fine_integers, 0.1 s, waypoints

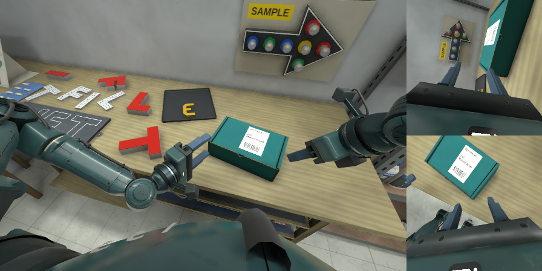R 422 -153 178, 37 28 -88, 59 -80 0, 60. L 413 97 136, 88 -47 -7, -7 4 -100, 60. Base. Head 15 46. Camera 107 21 509, 67 18 -72, 26 -97 0
42215,-15284,17792,-27655,-9102,-6830,6005,41338,9721,13629,-9776,16259,-15087,5956,0,0,0,2617,8029

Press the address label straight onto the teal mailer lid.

done
